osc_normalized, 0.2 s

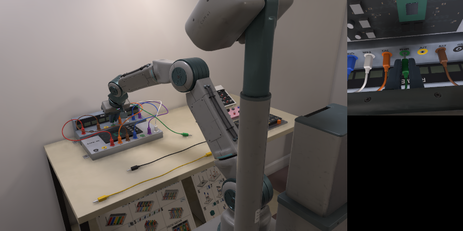R 739 131 79, 57 1 -82, 0 100 0, 11. Base. Camera -393 517 570, 78 -49 -39, -55 -84 -5

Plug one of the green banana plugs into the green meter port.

[-0.001, 0.004, -0.015, 0.000, 0.000, 0.000, 1.00, 0.000, 0.000, 0.000]
